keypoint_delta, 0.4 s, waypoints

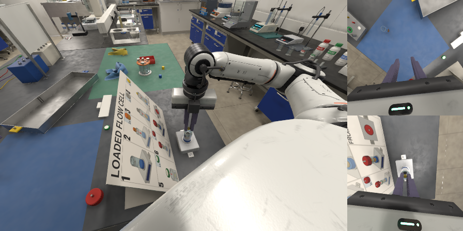R 60 389 298, 0 100 0, 100 0 -4, 11. L -516 299 174, 0 100 0, 38 0 92, 41. Base. Camera 1308, 0 74 68, 100 0 0

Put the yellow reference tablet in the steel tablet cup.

R499506501504501500495501500 L500500500 B500500500
